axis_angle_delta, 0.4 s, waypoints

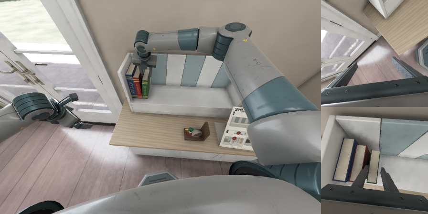R 752 -23 1086, 40 1 -92, -24 -96 -11, 46. L 503 362 1031, 42 11 -90, -64 -66 -39, 128. Base. Camera 130 -10 1524, 60 -11 -79, -17 -99 0

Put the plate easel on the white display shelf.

right position: -6.2 -4.9 1.5; rotation: -0.28 0.26 0.92 7.1; gripper: 4.9
left position: 0.0 0.0 0.0
base: 0.0 0.0 0.0
